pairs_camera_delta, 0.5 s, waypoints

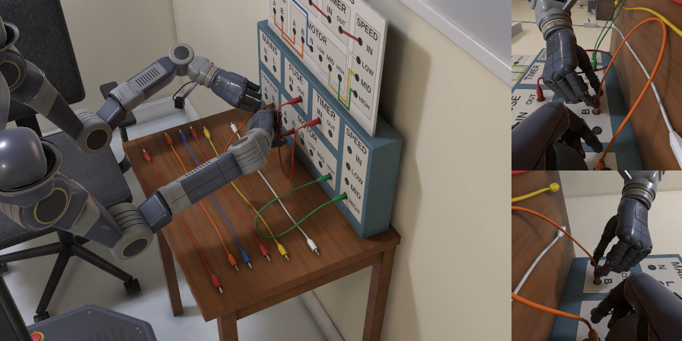R 59 -88 1619, 65 11 75, -41 -78 47, 10, tips 15 29 125, 15 64 126, 6 44 73, -10 41 65, -21 39 59. L 9 -161 1698, 79 32 53, -39 -40 83, 10, tips 15 -29 124, 16 -64 126, 6 -44 72, -10 -41 64, -21 -39 59. Base. Camera 1120, -3 -73 -69

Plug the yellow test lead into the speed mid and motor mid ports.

R: position x=-29 y=-6 z=-35 grip=+1 thumb thumb_x=+0 thumb_y=-1 thumb_z=+0 index index_x=+0 index_y=+1 index_z=+0 middle middle_x=-1 middle_y=+0 middle_z=+1 ring ring_x=+0 ring_y=-1 ring_z=+0 little little_x=+0 little_y=+0 little_z=+0 | L: position x=-35 y=-16 z=-25 grip=+2 thumb thumb_x=+0 thumb_y=+2 thumb_z=+1 index index_x=+0 index_y=-1 index_z=+0 middle middle_x=+0 middle_y=+0 middle_z=+3 ring ring_x=+0 ring_y=+1 ring_z=+2 little little_x=+0 little_y=+0 little_z=+0 | base forward=+0 left=+0 turn_left=+0.0
